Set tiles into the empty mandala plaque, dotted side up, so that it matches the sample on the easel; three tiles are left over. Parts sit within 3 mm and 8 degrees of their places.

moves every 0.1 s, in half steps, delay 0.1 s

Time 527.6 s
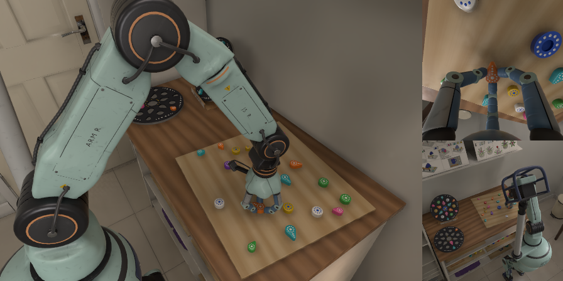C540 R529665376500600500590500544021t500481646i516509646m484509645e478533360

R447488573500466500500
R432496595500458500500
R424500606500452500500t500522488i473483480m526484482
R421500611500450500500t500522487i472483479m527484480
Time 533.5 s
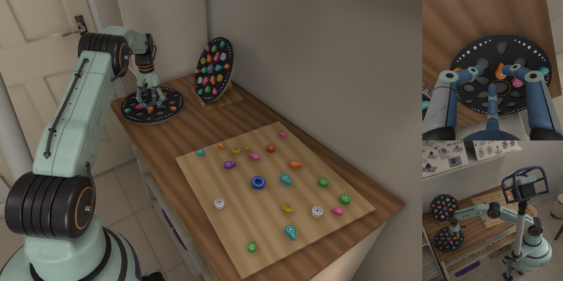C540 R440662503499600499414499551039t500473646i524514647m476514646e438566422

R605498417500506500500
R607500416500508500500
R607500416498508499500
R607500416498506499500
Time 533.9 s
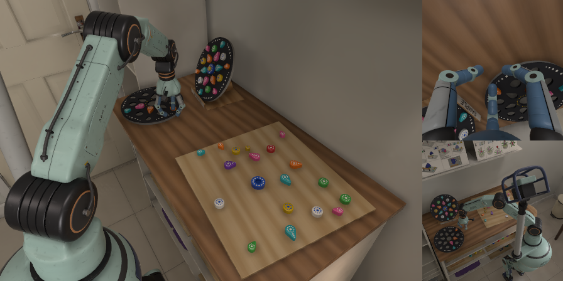C540 R463662486498600500417499556039t500473646i524514647m476514647e450554411

R606500415498506499500
R605500417498506499500
R605500417499506497500
R605500417499506497500
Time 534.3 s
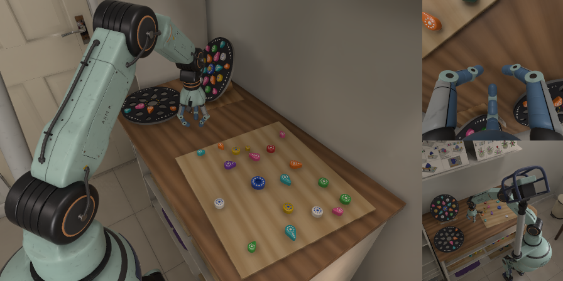C540 R484662469498600499419499559039t500473646i524514647m476514647e458549404

R605500417498506499500
R607500416500508500500
R606500418500508500500
R607500416499506497500
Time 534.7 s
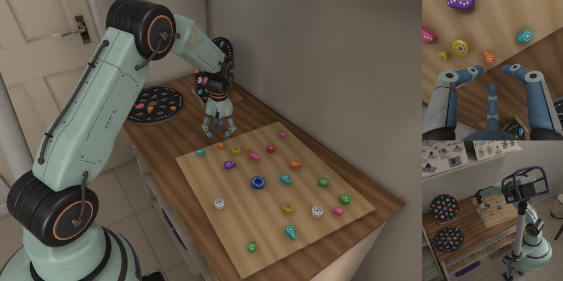C540 R506662451499600500422499563039t500473646i524514647m476514647e468546394

R605500420499506497500
R607500416498506499500
R607500416498508499500
R605500417499508497500
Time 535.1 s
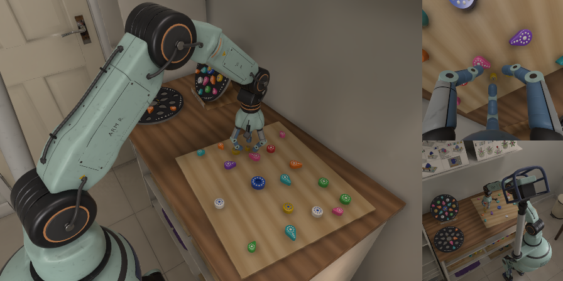C540 R530662433499600500425499567039t500473646i524514647m476514647e478548386

R606500418501506498500
R604500419500506500500
R607502416498506499500
R607502416499506497500
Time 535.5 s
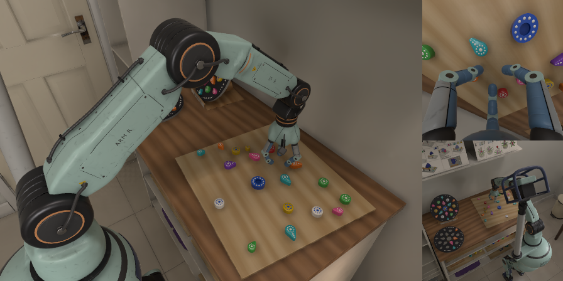C540 R553662415499600500429499570039t500473646i524514647m476514647e489553378

R606500418499508497500
R606500418501508498500
R602502422501506498500
R594504427499506497500
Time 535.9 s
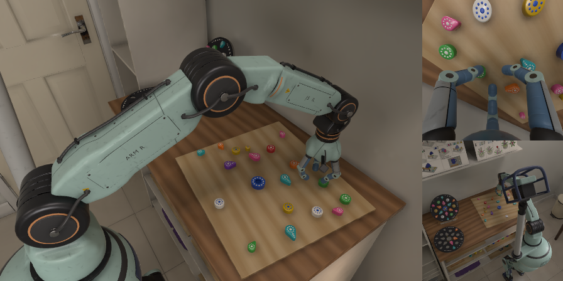C540 R576662397499600500433499574039t500473646i524514647m476514647e501565370

R571508444
R546516464
R523516483500502500500
R510516494
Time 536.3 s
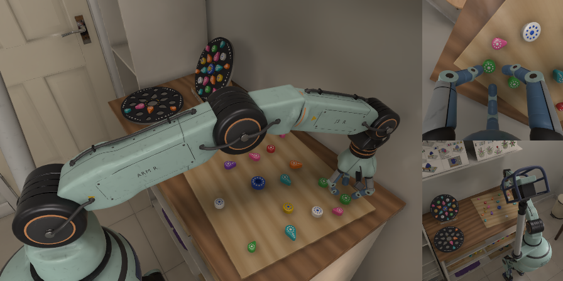C540 R592664384500600500435500576039t500473646i524514647m476514647e510584363

hold
hold
hold
hold
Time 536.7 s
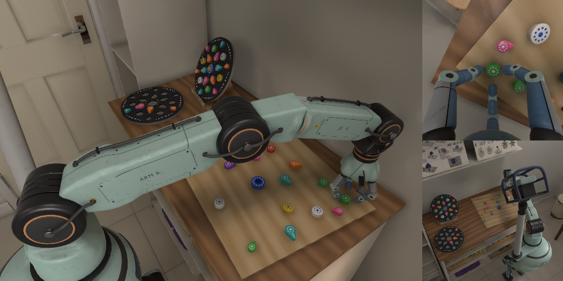C540 R593666384499600500435500576039t500473646i524514647m476514647e511585363

hold
R498508499
R497516498
R497520498
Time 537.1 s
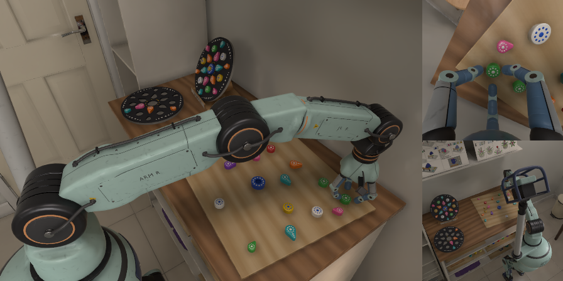C540 R593667384500600500435500576039t500473646i524514647m476514647e511585363

R498518499
R500512500
R500506500
R500502500
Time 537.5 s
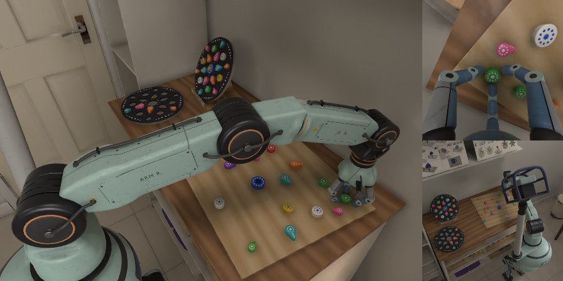C540 R592670383500600500435500576039t500473646i524514647m476514647e511586363

Rt500504500i496497500m504498500
R500502500
Rt500504500i496497500m504497500
Rt500504500i495498500m504497500
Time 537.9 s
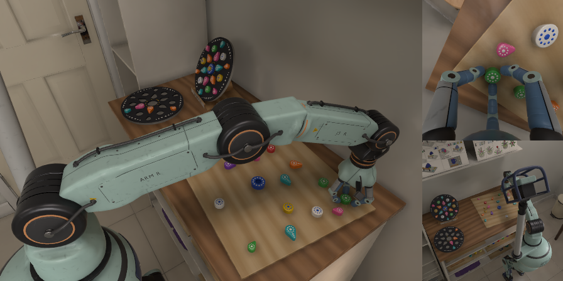C540 R592671383500600500435500576031t500476646i520511647m479512647e511586363

Rt500504500m504498500
Rt500503499i495497498m505497498
Rt500514494i481489489m519489489
Rt500523487i470482478m530483478
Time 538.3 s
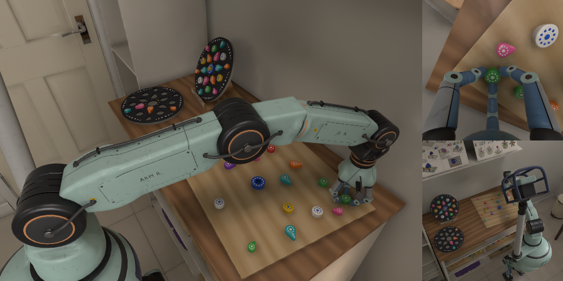C540 R592671383500600500435500576026t500479646i518510647m481510647e511586363

Rt500523487m530483479
Ri472484480m529484480
Rt500523487i470483479m530483479
Rt500525485i468482476m531482476
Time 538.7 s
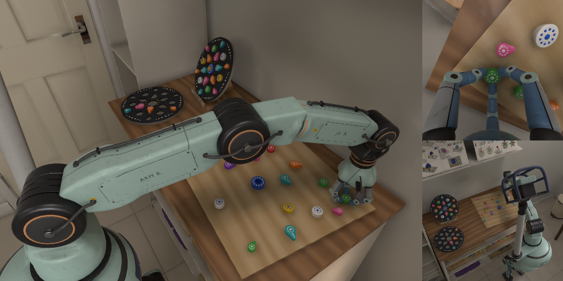C540 R592671383500600500435500576023t500480645i517509645m483510645e511586363

Ri468482475m532481475
hold
Rt500525485i467481475m533481475
Rt500526484i466481473m534481473
hold
R500498500m534480473
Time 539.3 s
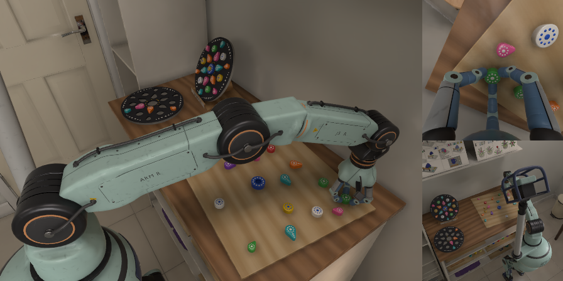C540 R592671383500600500435500576023t500481645i517510645m483510645e511586363

R500496500
R500496500
R500494500
R500490500
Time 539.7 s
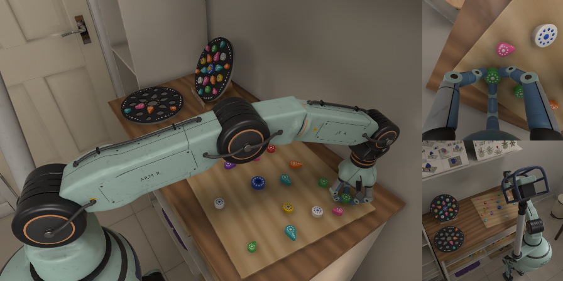C540 R592670383500600500435500576023t500481645i517510645m483510645e511585363

R500484500
R497478501
R490472506
R478472515
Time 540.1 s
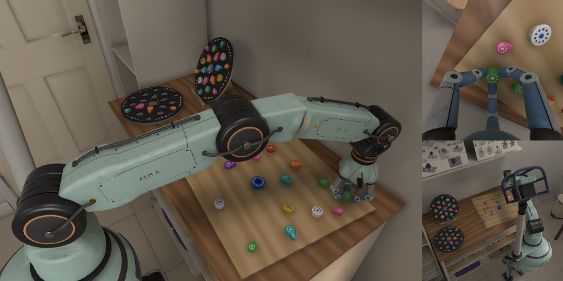C540 R592666383500600500435500576023t500481645i517510645m483510645e510581363

R452478535500502500500
R426488553
R404494568500502500500
R394498573500504500500
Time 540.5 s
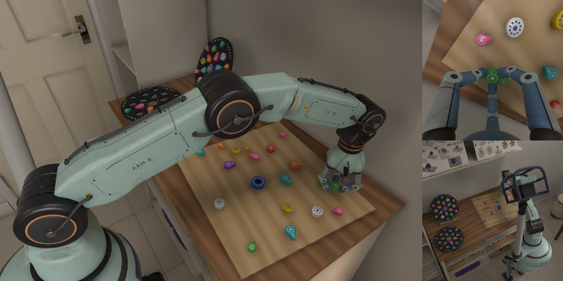C540 R580662392500600500436500577023t500481645i516510645m483510645e501565368

R387498578
R388500576499504502500
R387500578
R388500579501502503500
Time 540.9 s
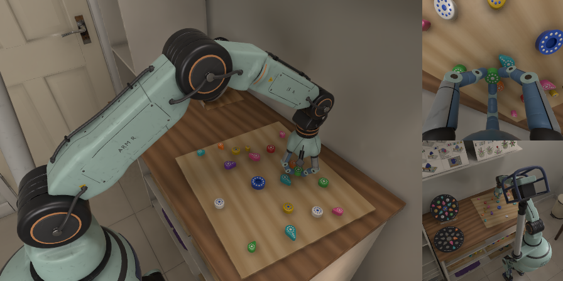C540 R559662407501600500438500578023t500481645i516510645m483510645e492554374

R389500577501504503500
R388500579
R389500577500502500500
R389500577500504500500
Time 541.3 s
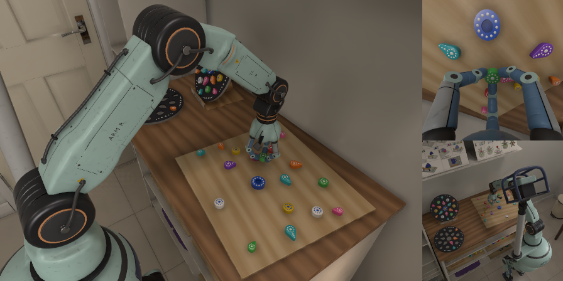C540 R532662426500600500440500580023t500481645i516510645m483510645e477545383

R388500579
R390498580501502503500
R391500578501504503500
R389500577
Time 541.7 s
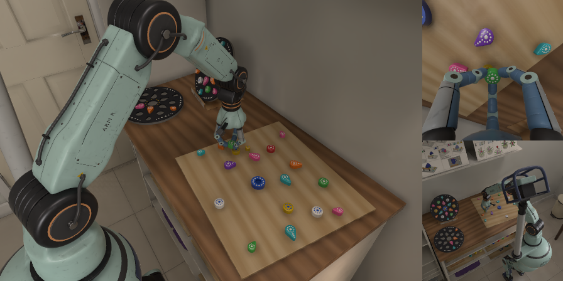C540 R510662441501600500442501581023t500481645i516510645m483510645e469543389

R387500578502502501500
R389500577502504501500
R389500577
R388500579501502503500
